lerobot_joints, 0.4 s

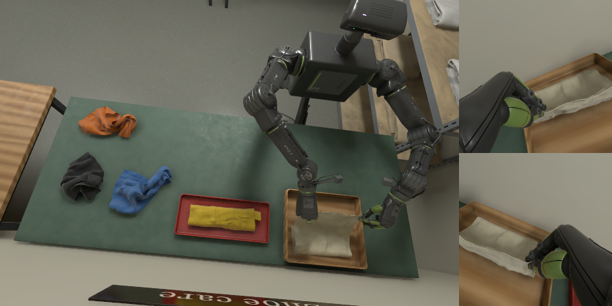R joints 111 24 -122 81 75 -33 80, 656 -60 125, 13 33 -93, 99 -2 13, 0, tips 14 43 125, 24 49 125, 6 52 126, -10 43 56, -22 42 51. L joints 77 38 -64 83 61 -59 47, 656 150 142, 13 -35 -93, -99 1 -15, 0, tips 15 -42 125, 24 -47 125, 6 -50 127, -10 -43 56, -22 -42 51. Torso joints 379. Base. Camera 752 -448 1005, -34 5 -94, -9 99 8
{"right_j1.pos": 111.3, "right_j2.pos": 23.8, "right_j3.pos": -122.0, "right_j4.pos": 80.8, "right_j5.pos": 74.9, "right_j6.pos": -33.5, "right_j7.pos": 80.0, "right_grip.pos": 0, "right_thumb_x.pos": 13.7, "right_thumb_y.pos": 43.3, "right_thumb_z.pos": 124.7, "right_index_x.pos": 24.0, "right_index_y.pos": 49.2, "right_index_z.pos": 125.4, "right_middle_x.pos": 5.7, "right_middle_y.pos": 52.1, "right_middle_z.pos": 125.7, "right_ring_x.pos": -9.8, "right_ring_y.pos": 42.6, "right_ring_z.pos": 56.0, "right_little_x.pos": -21.7, "right_little_y.pos": 41.5, "right_little_z.pos": 50.7, "left_j1.pos": 77.0, "left_j2.pos": 38.1, "left_j3.pos": -63.8, "left_j4.pos": 82.6, "left_j5.pos": 61.1, "left_j6.pos": -59.1, "left_j7.pos": 47.2, "left_grip.pos": 0, "left_thumb_x.pos": 15.3, "left_thumb_y.pos": -41.7, "left_thumb_z.pos": 124.6, "left_index_x.pos": 24.4, "left_index_y.pos": -46.6, "left_index_z.pos": 124.5, "left_middle_x.pos": 6.0, "left_middle_y.pos": -49.7, "left_middle_z.pos": 126.6, "left_ring_x.pos": -9.8, "left_ring_y.pos": -42.5, "left_ring_z.pos": 55.7, "left_little_x.pos": -21.9, "left_little_y.pos": -41.6, "left_little_z.pos": 51.0, "t1.pos": 378.8, "forward.pos": 0.0, "left.pos": 0.0, "turn_left.pos": 0.0}

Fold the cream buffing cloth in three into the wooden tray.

{"right_j1.pos": 107.5, "right_j2.pos": 22.1, "right_j3.pos": -121.5, "right_j4.pos": 75.2, "right_j5.pos": 72.8, "right_j6.pos": -30.1, "right_j7.pos": 78.6, "right_grip.pos": 1, "right_thumb_x.pos": 20.4, "right_thumb_y.pos": 84.0, "right_thumb_z.pos": 100.6, "right_index_x.pos": 17.5, "right_index_y.pos": 29.1, "right_index_z.pos": 114.6, "right_middle_x.pos": 4.4, "right_middle_y.pos": 31.8, "right_middle_z.pos": 112.8, "right_ring_x.pos": -9.9, "right_ring_y.pos": 42.9, "right_ring_z.pos": 55.9, "right_little_x.pos": -21.4, "right_little_y.pos": 41.5, "right_little_z.pos": 50.7, "left_j1.pos": 75.4, "left_j2.pos": 35.6, "left_j3.pos": -64.0, "left_j4.pos": 77.0, "left_j5.pos": 59.6, "left_j6.pos": -54.2, "left_j7.pos": 44.2, "left_grip.pos": 0, "left_thumb_x.pos": 20.8, "left_thumb_y.pos": -82.0, "left_thumb_z.pos": 100.7, "left_index_x.pos": 16.3, "left_index_y.pos": -29.2, "left_index_z.pos": 115.3, "left_middle_x.pos": 3.4, "left_middle_y.pos": -29.3, "left_middle_z.pos": 112.5, "left_ring_x.pos": -9.7, "left_ring_y.pos": -41.9, "left_ring_z.pos": 56.3, "left_little_x.pos": -21.3, "left_little_y.pos": -41.1, "left_little_z.pos": 51.4, "t1.pos": 378.8, "forward.pos": -0.1, "left.pos": -0.2, "turn_left.pos": 0.0}
